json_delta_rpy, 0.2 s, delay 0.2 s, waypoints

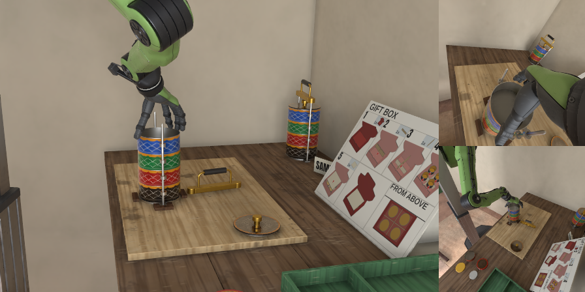R 295 -340 994, 8 13 -99, 85 -52 0, 96, tips 13 -29 115, 22 113 121, 4 119 123, -14 118 118. Base. Camera -946 -544 1322, 96 3 -28, 4 -100 2

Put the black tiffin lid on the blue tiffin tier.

{"arm": {"position": {"x": 4.3, "y": -14.9, "z": 58.6}, "rotation": {"roll": -1.9, "pitch": 0.7, "yaw": -4.4}, "thumb": {"thumb_x": -0.5, "thumb_y": -1.3, "thumb_z": -1.0}, "index": {"index_x": 0.2, "index_y": 4.1, "index_z": -2.4}, "middle": {"middle_x": -0.7, "middle_y": -0.4, "middle_z": 0.6}, "ring": {"ring_x": -0.2, "ring_y": -0.4, "ring_z": 0.1}}}
